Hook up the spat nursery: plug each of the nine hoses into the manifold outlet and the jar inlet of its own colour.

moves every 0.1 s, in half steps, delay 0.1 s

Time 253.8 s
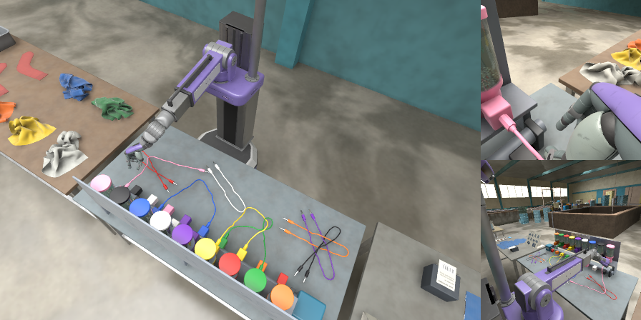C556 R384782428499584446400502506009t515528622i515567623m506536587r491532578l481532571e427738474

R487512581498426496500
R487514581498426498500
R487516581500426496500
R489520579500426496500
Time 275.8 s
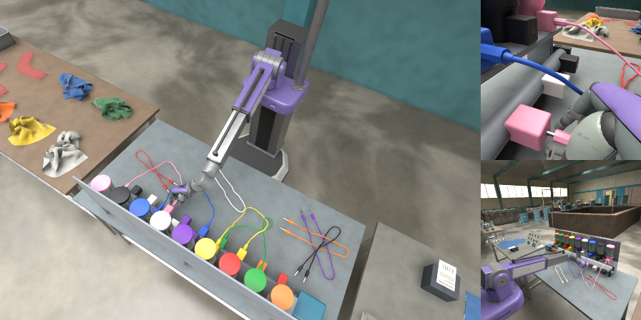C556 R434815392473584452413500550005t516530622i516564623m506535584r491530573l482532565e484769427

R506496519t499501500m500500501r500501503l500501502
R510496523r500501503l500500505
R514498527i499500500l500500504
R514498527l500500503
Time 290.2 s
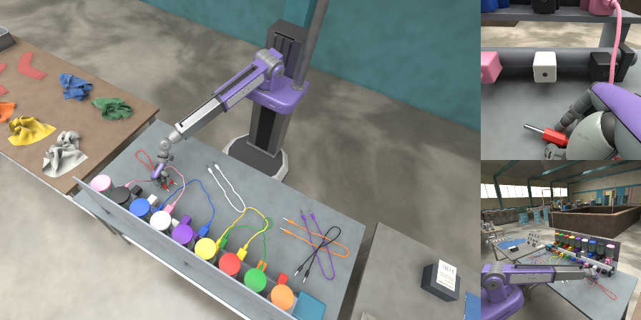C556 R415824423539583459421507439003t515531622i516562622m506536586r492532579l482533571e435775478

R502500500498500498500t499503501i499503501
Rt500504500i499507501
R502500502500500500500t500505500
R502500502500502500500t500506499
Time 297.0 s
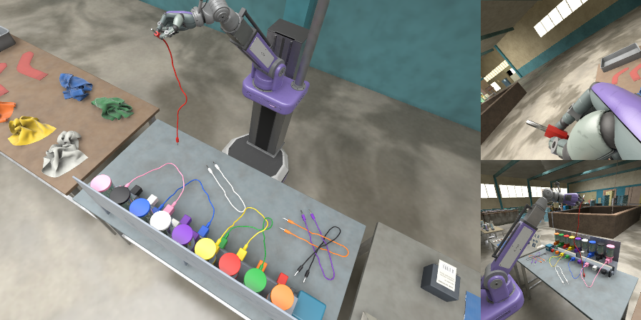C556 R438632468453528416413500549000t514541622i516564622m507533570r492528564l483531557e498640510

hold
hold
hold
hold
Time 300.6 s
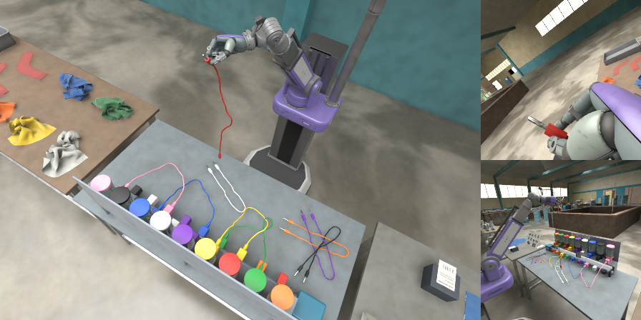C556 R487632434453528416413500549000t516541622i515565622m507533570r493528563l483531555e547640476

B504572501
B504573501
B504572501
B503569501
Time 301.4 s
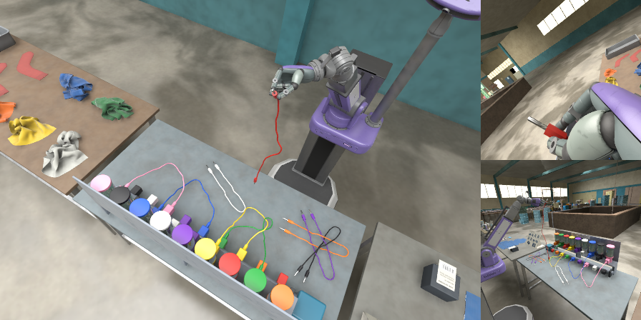C556 R538632398454528416412500548000t516540623i515564622m507533570r492529564l483531556e597640441

B503549501
B502544501
B502538500
Rt501518492l501500501 B502532500
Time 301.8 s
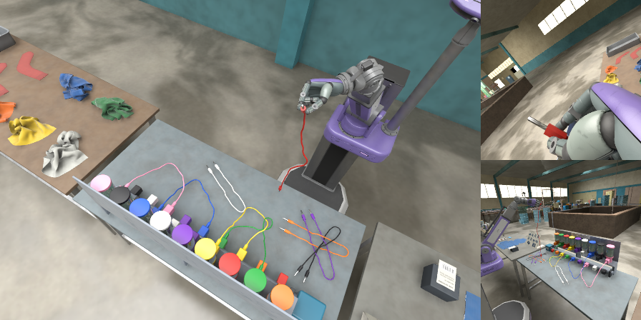C556 R556632385454528416412500548000t516540623i515564622m507533570r492529564l483531556e615640428

B501526500
B501518501
B501510500
hold
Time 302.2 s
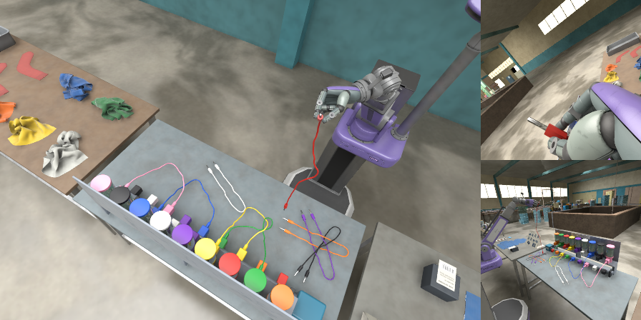C556 R566632379454528416412500548000t515540622i515564622m507533570r492529564l483531556e625640421

hold
hold
hold
hold
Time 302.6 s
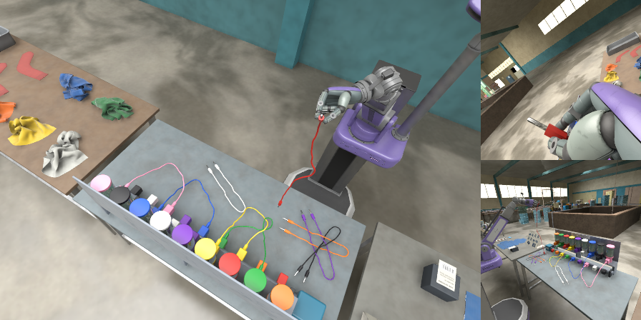C556 R566632379454528416412500548000t515540622i515564622m507533570r492529564l483531556e625640421

hold
hold
hold
hold
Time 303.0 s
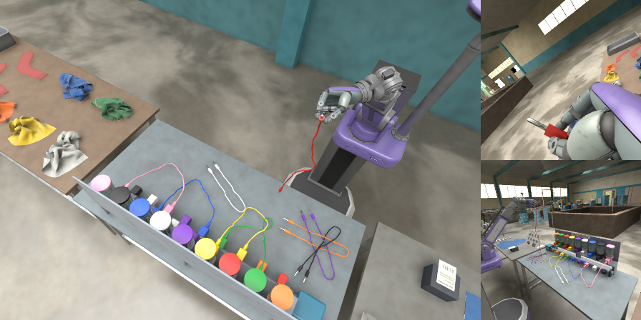C556 R566632378454528416412500548000t515540622i515564622m507533570r492529564l483531556e625640421

hold
hold
hold
hold
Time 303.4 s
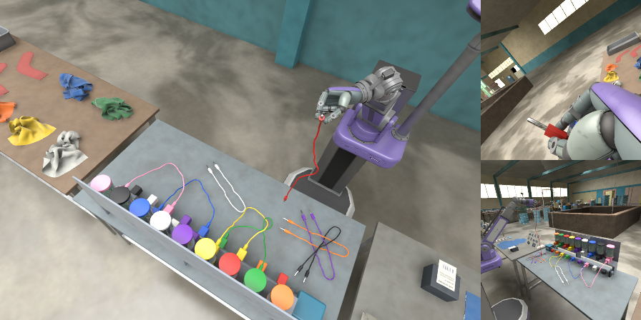C556 R566632378454528416412500548000t515540622i515564622m507533570r492529564l483531556e625640421

R502512502502500498500
R506528500504500496500
R512554501510502495500
R518576499515502493500
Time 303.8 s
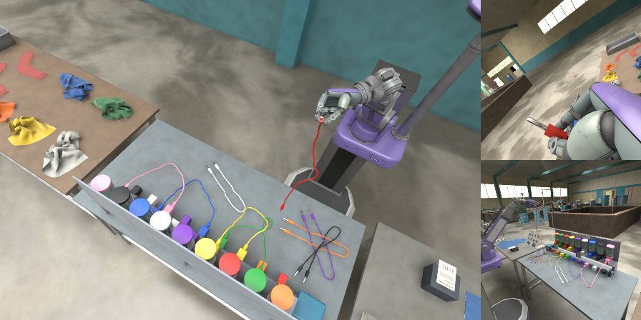C556 R567635378454530416412500548000t515540622i515564622m507533570r492529564l483531556e626642421

R520598496517502491500
R519608492517500489500t502521491i504478494
R511612487515500491500t502525488i504474492
R506610478513500491500t503528486i505470490
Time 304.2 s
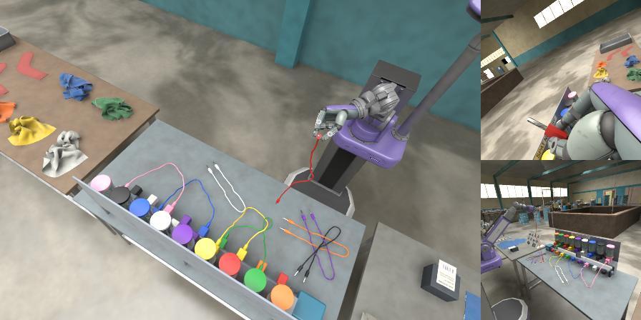C556 R570654377455540420413500549000t515540622i516565622m507533570r492529564l483531556e629654419

R502608470511500493500t505531483i506467487
R503608462513500493500t506535479i507465485
R510606455513500493500t507537477i507464484
R516604451515500491500
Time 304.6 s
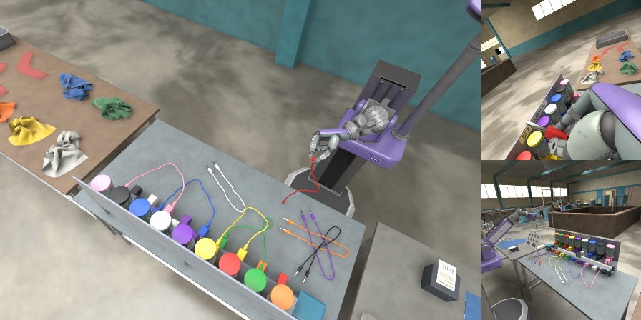C556 R571676372457548424413500549000t514540623i516563622m507533570r492529564l483531556e630669414

R522602452515500491500t507537478
R524600454517500491500
R528600456517500489500
R531604460517500489500
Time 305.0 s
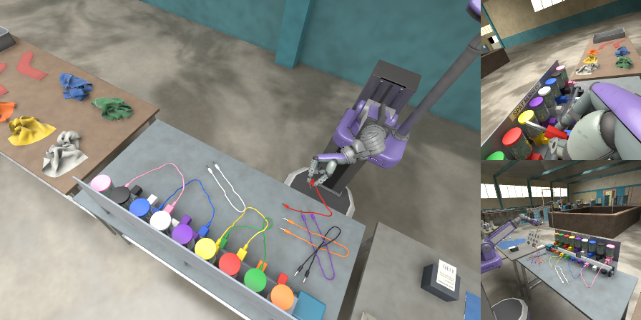C556 R575697362459558429413500549000t514540623i516563622m507533570r492529564l483531556e632683405

R533604467517500489500
R533606471517500489500
R532606475517498489500
R532608479519498490500
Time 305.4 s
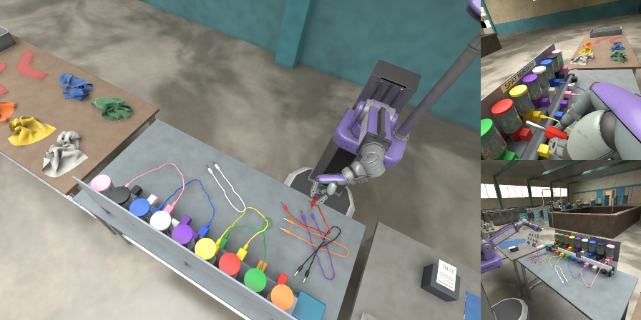C556 R582719354463568436413500550000t514540623i516563622m507533570r492529564l483531556e636695396

R532608479517500489500
R528608478517500489500
R520610476515500491500
R508610475515500491500
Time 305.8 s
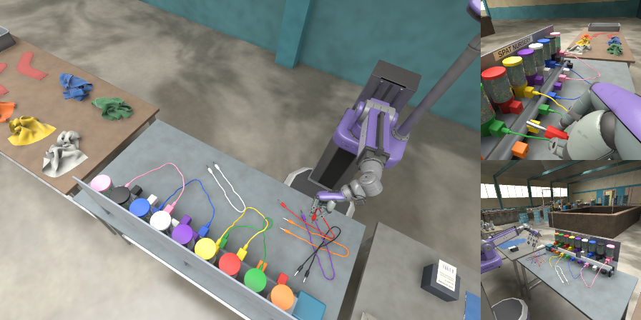C556 R588741350468577445413500550000t514540623i516563622m507533570r492529564l483531556e639709389

R500610472513500491500
R494610471511498493500
R491610469511498493500
R489610469511500493500
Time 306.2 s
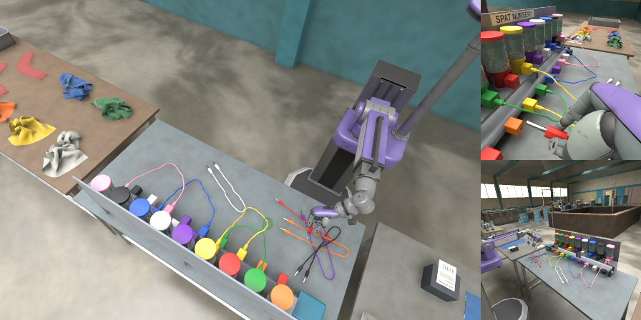C556 R589764344472583452413500549000t514540623i516563622m507533570r492529564l483531556e638725381

R487610467511500493500
R487610467510500495500
R487608465510500495500
R487606463508500495500
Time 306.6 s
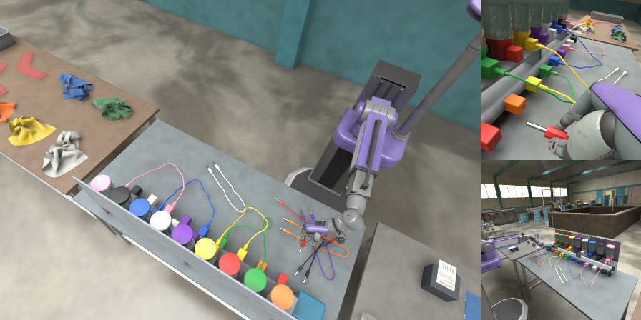C556 R586787337476587458413500549000t514540623i516563622m507533570r492529564l483531556e634742371

R485596461508500495500
R481580460506500495500
R479560460
R479542464502500498500
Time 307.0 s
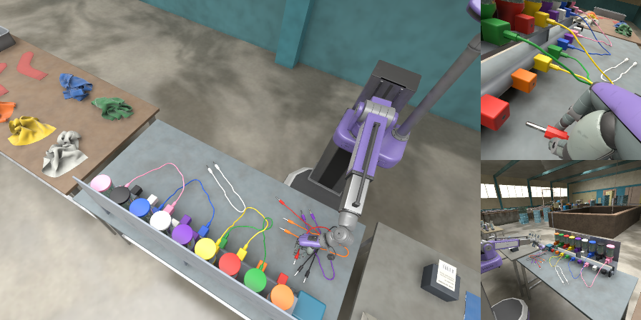C556 R584807329479590463413500549000t514540623i516563622m507533570r492529564l483531556e629757360

R484524473
R489514483t508534480i506468487
R495504494t506527487i504476492r500500498l501500500
Rt505519492i503484496
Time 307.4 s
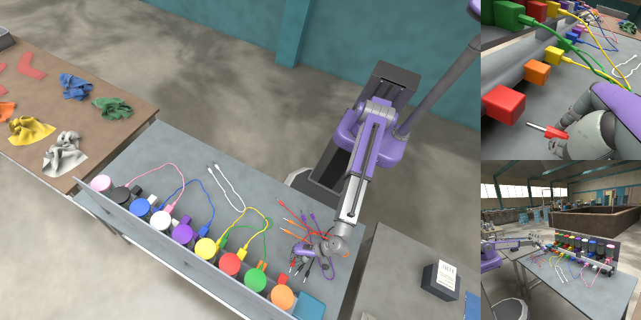C556 R580814323480591464413500550000t514540623i516563622m507533570r492529564l483531556e626763353

R500498502i502484496
hold
Rr499500499
hold
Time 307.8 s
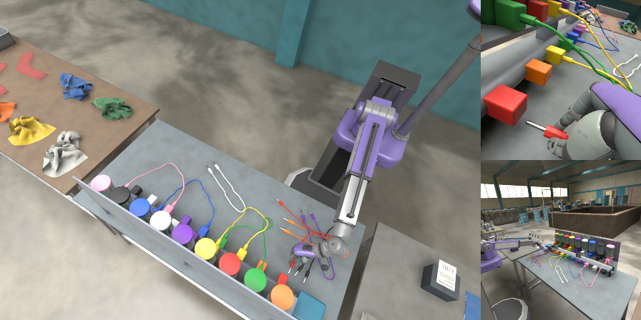C556 R580814323480591464413500549000t515539623i516563622m507533570r492529563l483531556e625763353

hold
hold
hold
hold
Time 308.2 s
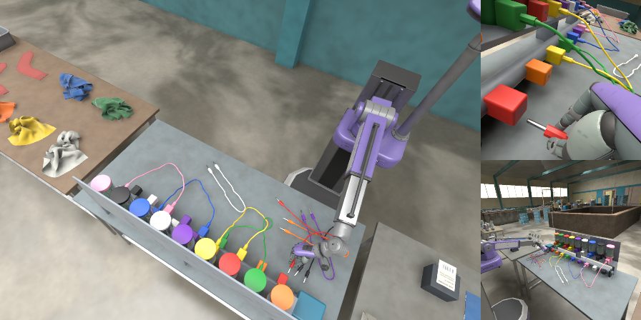C556 R580814323480591464413500549000t516539623i516563622m507533570r492529563l483531556e625763353

hold
R496496502500498500500
R490498503t502520491l500500501
R488498505502498498500
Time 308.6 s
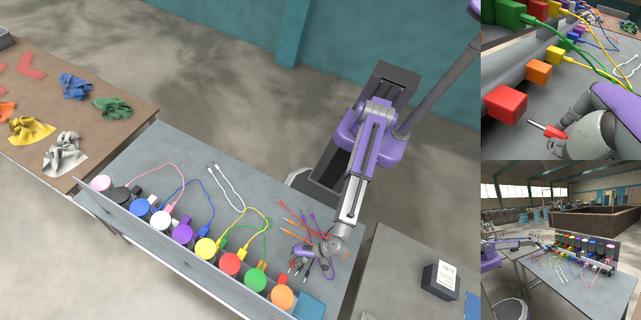C556 R580814323480591464413500549000t516539623i516563622m507533570r492529563l483531556e625763353

R488498505502498498500
R488498503
R490498503500498500500
R494498503
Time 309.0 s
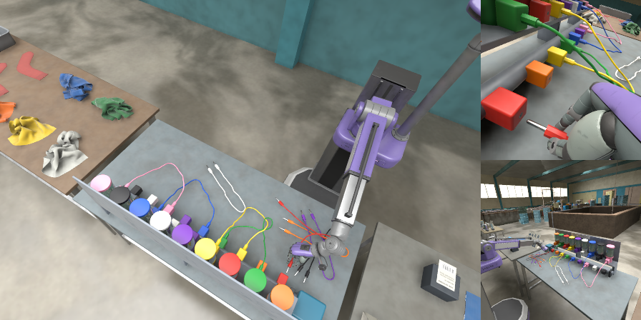C556 R577814323481592465412500548000t515539623i516563622m507533570r492529563l482531556e623763353

hold
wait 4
R500496502
hold
hold
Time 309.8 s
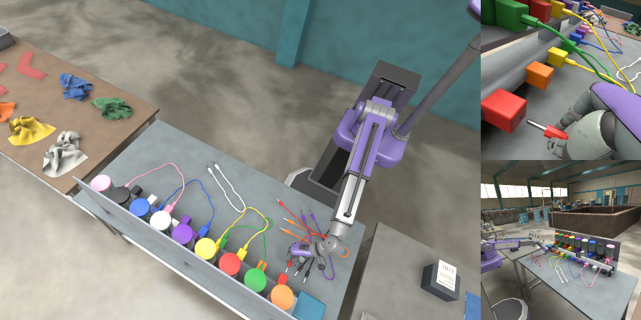C556 R577814323481592465412500547000t515539623i516563622m507533570r492529563l482531556e622763353

hold
R498498500500502500500
R498498498
R496498496500502500500
R497498494500502500500
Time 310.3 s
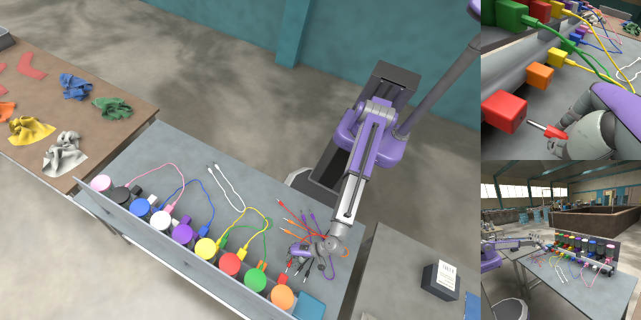C556 R576814323481592465412500548000t515539623i516563622m507533570r492529563l482531556e622763353

R495498492
R493498491
R491496489
R493496489
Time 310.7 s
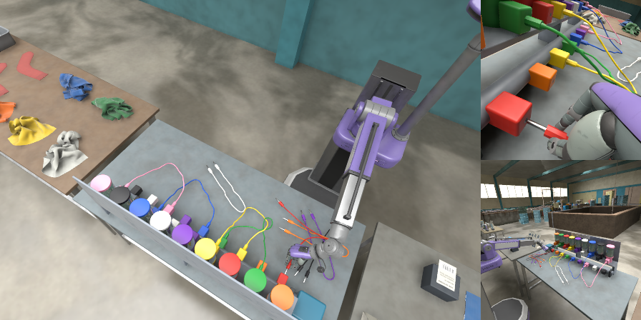C556 R575814321481592465413500549000t515539623i516563622m507533570r492529563l482531556e621763350

R497498494
R498498498
hold
hold
